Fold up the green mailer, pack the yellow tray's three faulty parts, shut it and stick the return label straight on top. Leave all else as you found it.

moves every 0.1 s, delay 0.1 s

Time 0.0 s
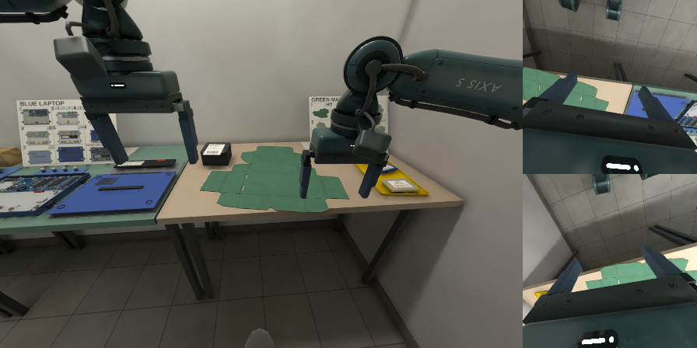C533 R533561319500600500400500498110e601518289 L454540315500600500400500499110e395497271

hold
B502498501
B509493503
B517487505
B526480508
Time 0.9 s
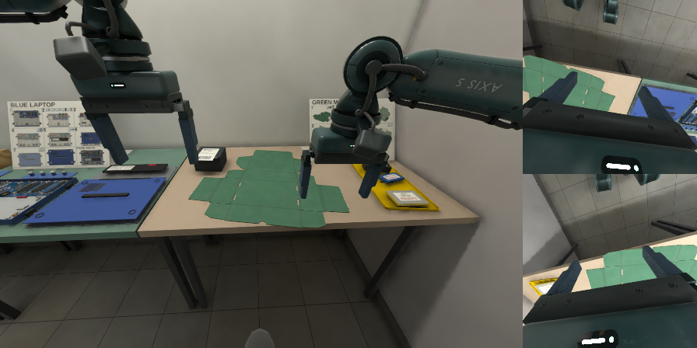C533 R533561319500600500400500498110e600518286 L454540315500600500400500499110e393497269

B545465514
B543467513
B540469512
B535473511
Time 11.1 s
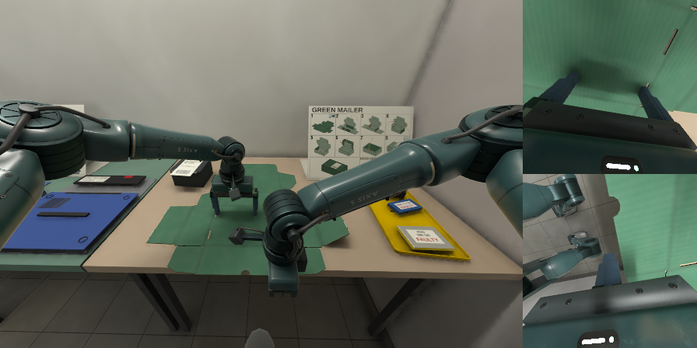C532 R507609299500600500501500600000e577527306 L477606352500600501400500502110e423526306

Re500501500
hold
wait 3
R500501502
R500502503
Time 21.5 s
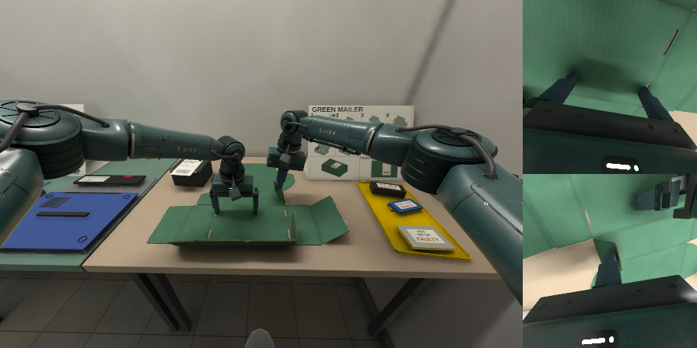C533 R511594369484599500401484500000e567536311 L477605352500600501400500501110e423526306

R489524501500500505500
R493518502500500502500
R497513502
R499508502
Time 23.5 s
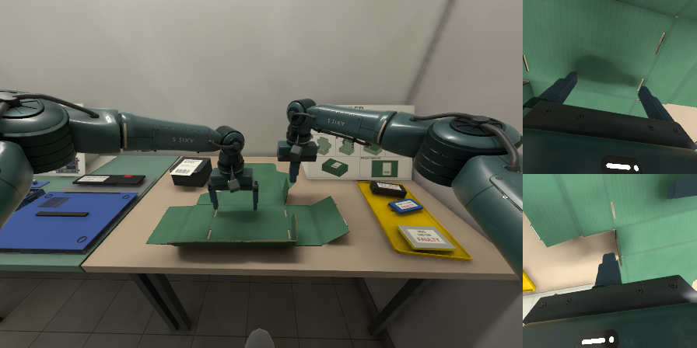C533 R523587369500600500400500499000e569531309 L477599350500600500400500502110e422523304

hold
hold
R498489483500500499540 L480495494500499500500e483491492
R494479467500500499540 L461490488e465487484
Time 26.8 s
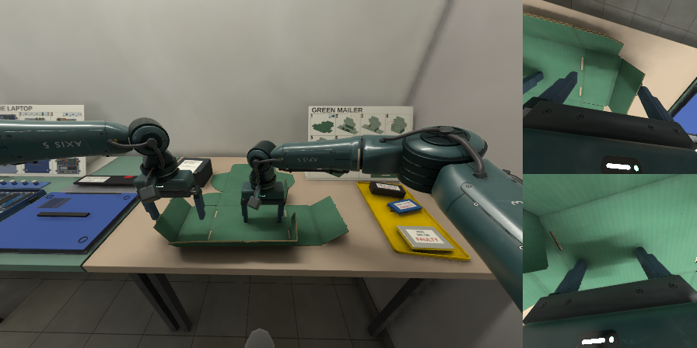C532 R499606345500600501400500499090e564535311 L445588331501600501400501500110e388521284

L518504500
L508506500
hold
hold
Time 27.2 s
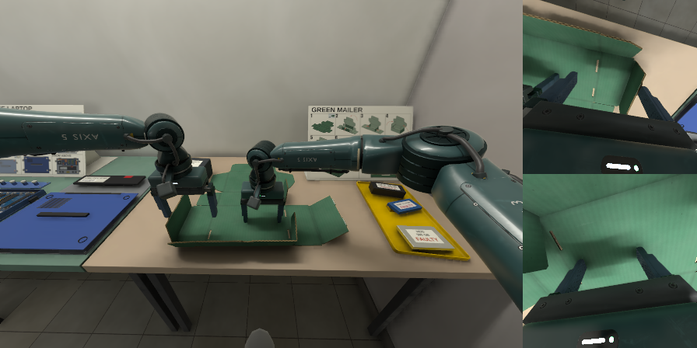C532 R498606345500600501400500499090e563535311 L452587331502600501400502500110e392519287

L482509500499499497460
L463512500499499497460
L455516500498500498460
L462514498498500497460e477512478
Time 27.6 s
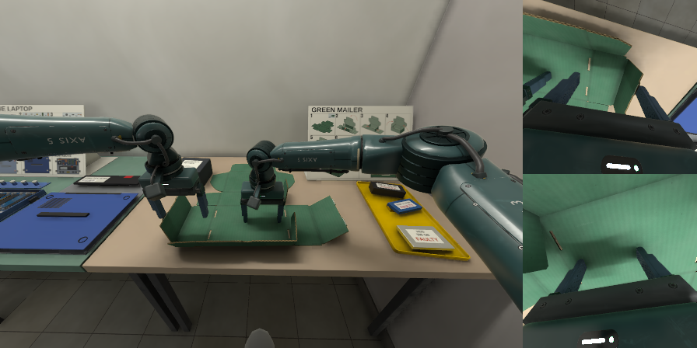C532 R498606345500600501400500499090e563535311 L445588331503600502400503500097e387522283

L485496487499499494460
L508477474501499490460
L521477464504499489460
L523491459507499490460
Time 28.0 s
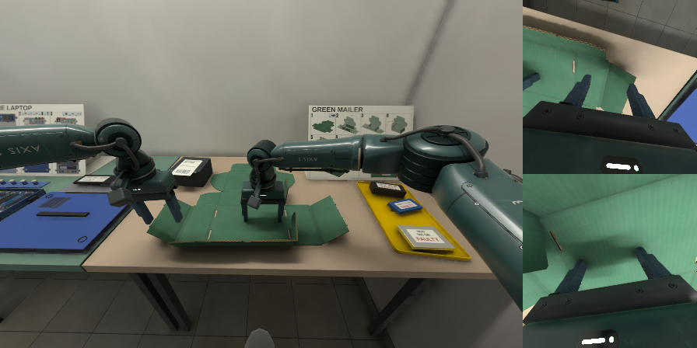C532 R498606345500600501400500499090e564535311 L438586325511599502401511500061e378524273

L522506459509498491460
L520518462510498492460
L514534477506498495466e491513488
L508544493502499497500
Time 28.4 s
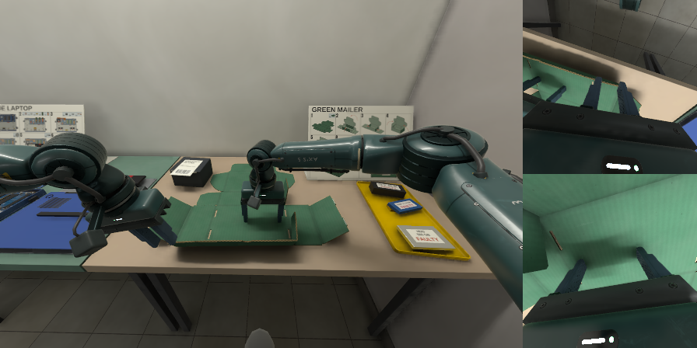C532 R498606345500600501400500499090e564535311 L447586307523596515403523500025e370530261

L503539515
L499525530
L496511532
L494502527
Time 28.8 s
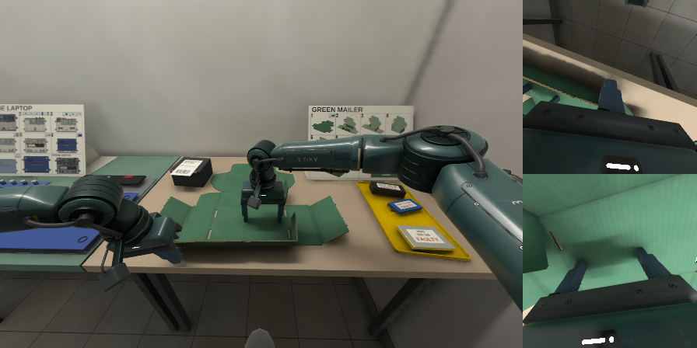C532 R498606345500600501400500499090e564535311 L449600311526595517403526499000e371533266

L497498528
L502497531e510492516
L510495530e515489521
L517494527e517489523
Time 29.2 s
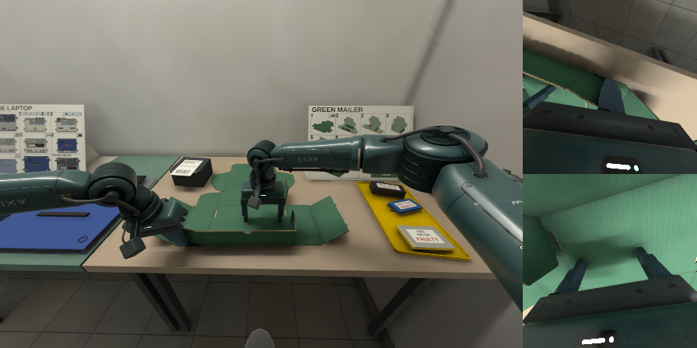C532 R499606345500600501400500499090e564535311 L448600322526595517403526499000e374532271

L523494521e520490524
L527496514
L529500506
L529505500
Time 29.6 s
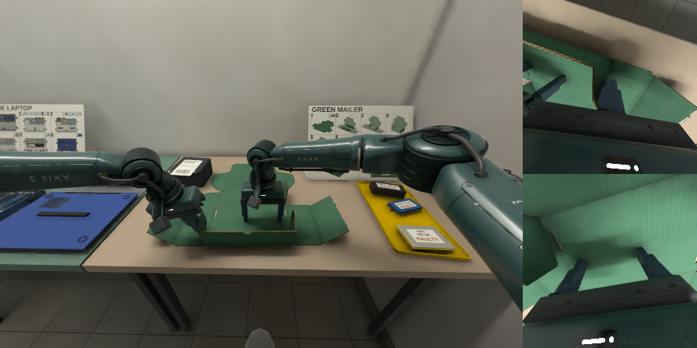C532 R498606345500600501400500499090e564535311 L457597330525595517403526499000e383527281

L525509495
L520511492
L513510491
L508509492
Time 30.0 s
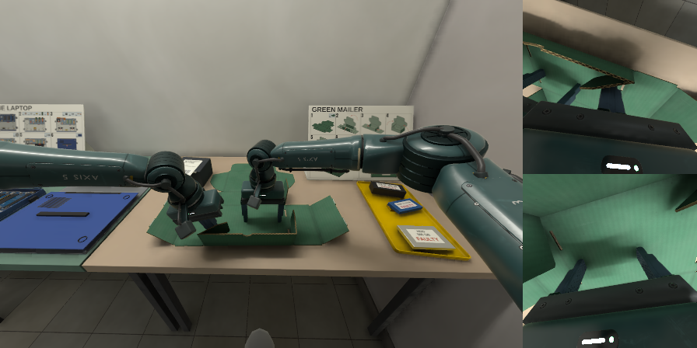C532 R498606345500600501400500499090e564535311 L468599328525595517403526499000e389526288

L504506496
hold
hold
hold
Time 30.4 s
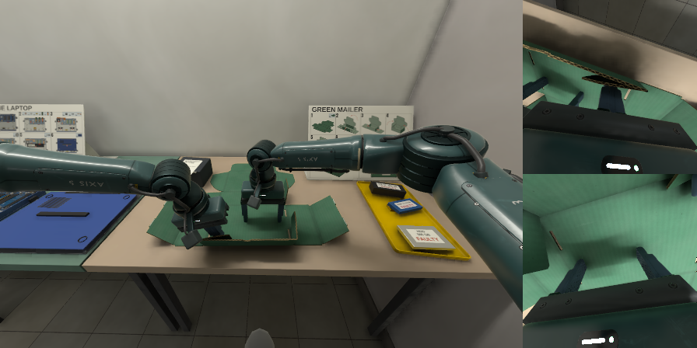C532 R498606345500600501400500499090e564535311 L470601326525595518403526499000e390527289

L499502502500500500500
L498501503
L494497507
L488492513
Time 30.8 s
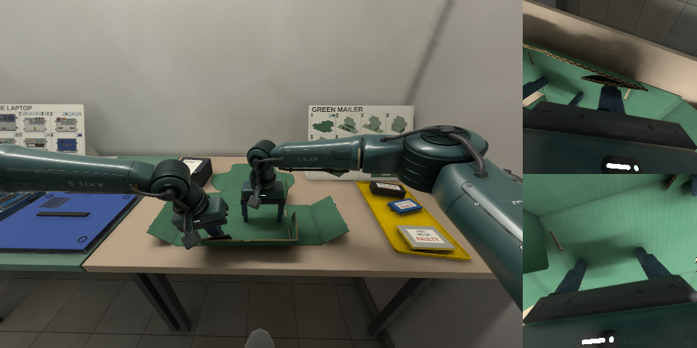C532 R498606345500600501400500499090e564535311 L470601326525595518403526500000e390527289

L479491514e488498488
L471492511e483500483
L467497504e478504478
L467502502499500501500e481506480
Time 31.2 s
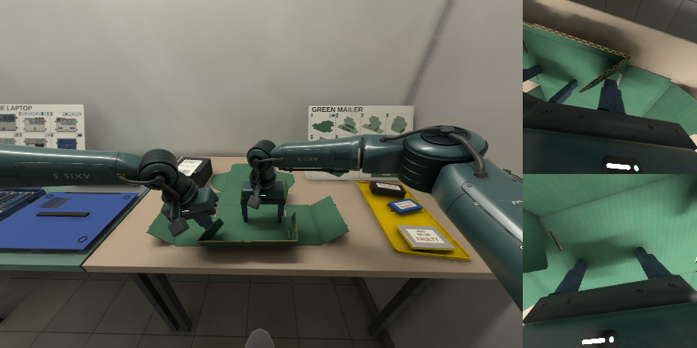C532 R498606345500600501400500499090e564535311 L462598330525595518403526500000e385527284

L472503516496501506500e498501498
L479502535492501511500e519495520
L483502545490501514500e533494533
L483502547491501514500e537495533
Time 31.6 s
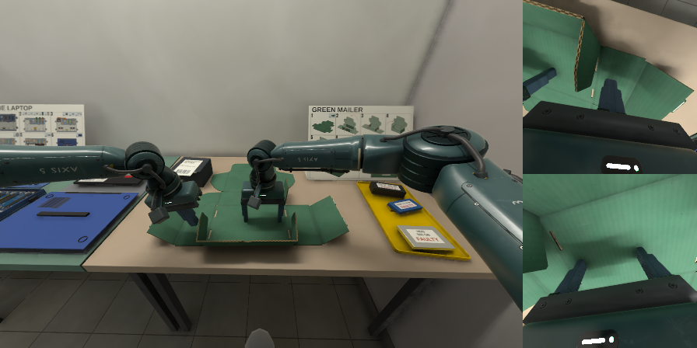C532 R499606345500600501400500499090e564535311 L450598336518598513402518499000e384527283

L483503545493501511500
L483506545495501508500
L482510544497500505500
L483513541499500502500
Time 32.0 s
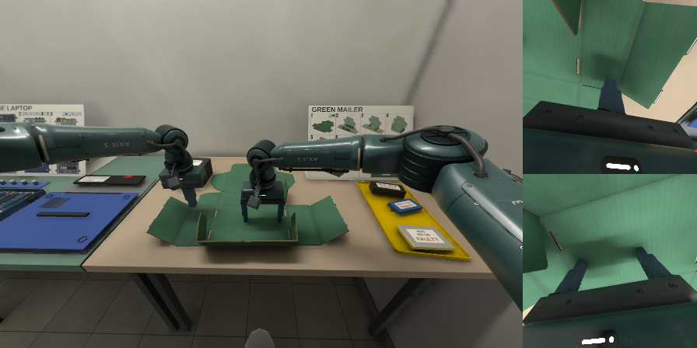C532 R498606345500600501400500499090e564535311 L443598355502600501400502500000e399527296

L488518530
L494520518
L504515508
L510506503
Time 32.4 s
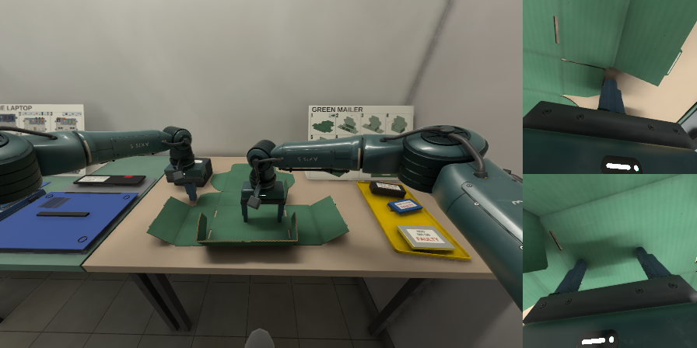C533 R498606345500600501400500499090e564535311 L438605367500600500400500500000e406534301

L509500502
L507496502
L507491502
L508486501
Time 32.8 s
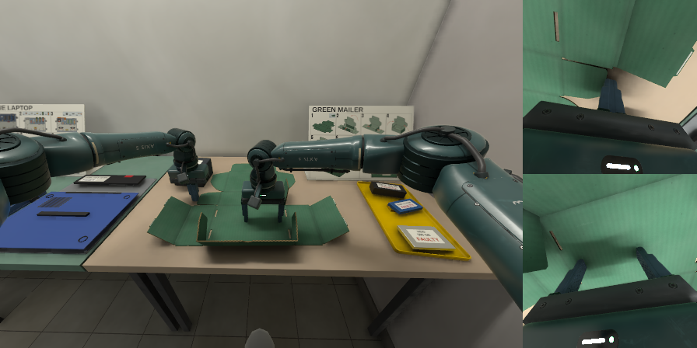C532 R499606345500600501400500499090e564535311 L439605367499600500400499499000e407534302

R499518499 L511482501
L514479501e506487500
L519479501
L523482501
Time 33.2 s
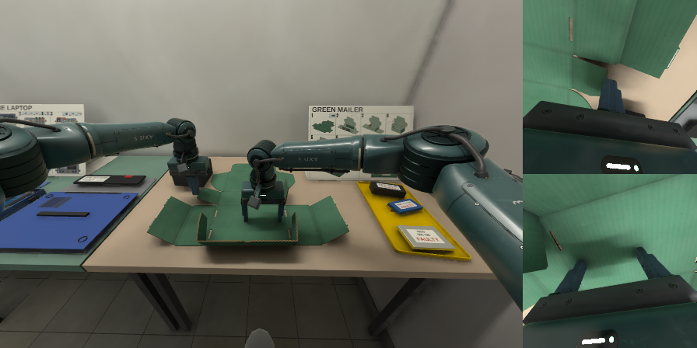C532 R499606345500600501400500499090e564535311 L442597367499600500400499499000e409530302

L527486501
L530490501
L532497500499500498500
L532503500499500496500
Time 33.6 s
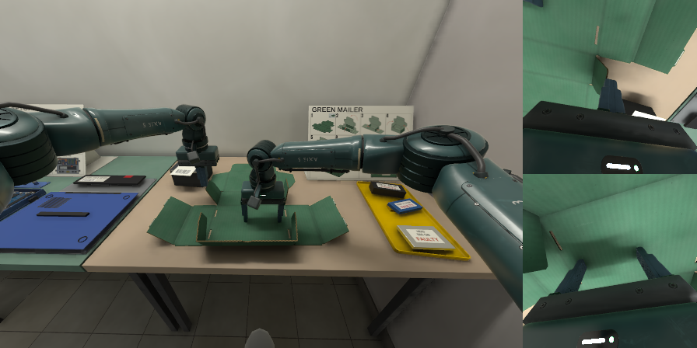C532 R498606345500600501400500499090e564535311 L451589368500600501400500499000e414526303

L532510500499501491500
L530517500499501487500
L524524501499500485500
L519530500499500486500
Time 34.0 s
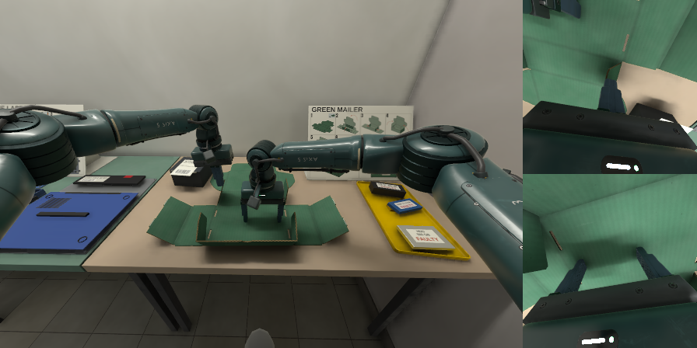C532 R498606345500600501400500499090e563535311 L465590368511599501401511500000e418529305

L513532500499500491500e496517502
L511527501499500495500
L507519502
L503513502
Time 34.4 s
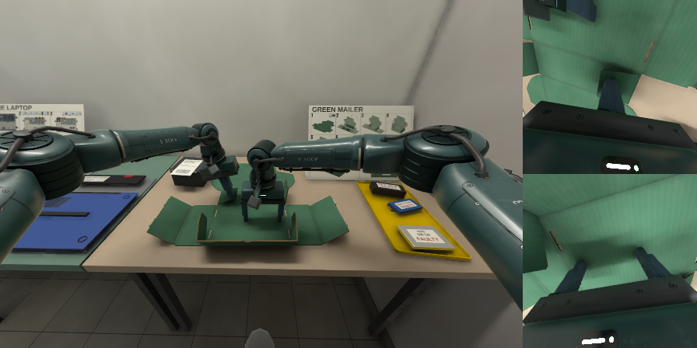C533 R499606345500600501400500499090e564535311 L471600367526597500403526500000e416536306

L501508502
L500504502
L498492501
L494479501500500501500
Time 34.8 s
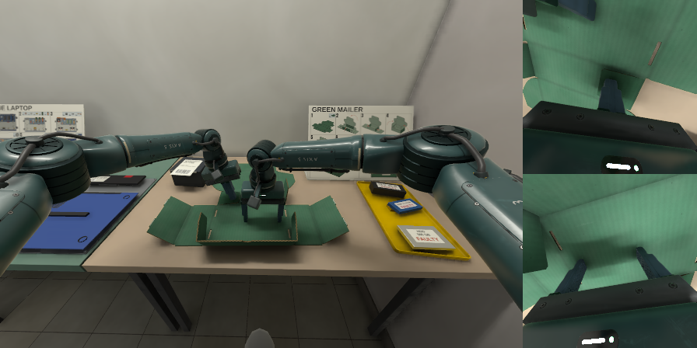C532 R498606345500600501400500499090e564535311 L472603368526597500403526500000e417538307

L485468502500500508500
L474465502500500516500
L462471502500500518500
L457481501500500515500
